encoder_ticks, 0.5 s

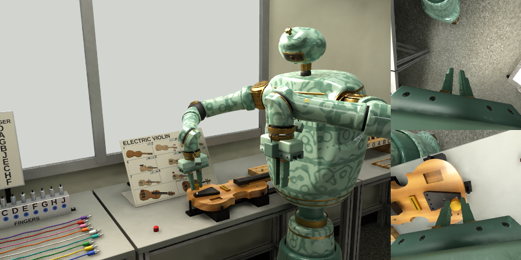R joints 74 51 -86 111 -135 104 -63, 398 -231 118, -11 -1 -99, 99 2 -11, 23. L joints 105 63 -88 114 140 -122 98, 420 300 314, 0 0 -100, -7 100 0, 13. Torso joints 370. Base. Camera 1044 1028 684, -45 -86 -23, -88 47 -3
2889,2628,1064,3315,515,3232,1327,23,3240,2761,1052,3342,3644,665,3159,13,370,0,0,2048

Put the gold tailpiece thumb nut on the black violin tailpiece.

2882,2628,1063,3313,513,3225,1329,0,3240,2761,1052,3342,3644,666,3158,13,370,0,0,2048
